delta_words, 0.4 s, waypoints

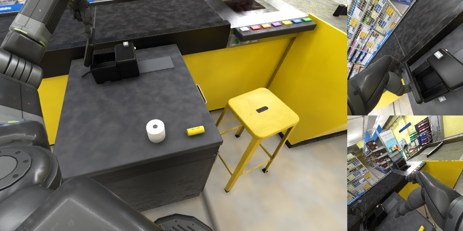R 123 51 276, -56 44 71, 75 -9 65, 96, tips 15 -12 123, 21 106 124, 4 106 125, -13 107 122, -28 104 102. L -336 317 677, -15 99 -3, 23 1 -97, 28, tips 15 -18 124, 15 -77 125, 6 -45 63, -10 -43 56, -22 -42 51. Camera 525, -2 79 62, 100 3 0

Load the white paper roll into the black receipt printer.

R right 0 tipaway 0 L left 66 up 7 near 16 tipaway 3 tipright 14 close 15t501481496i502522496m500500500r500500500l500500500
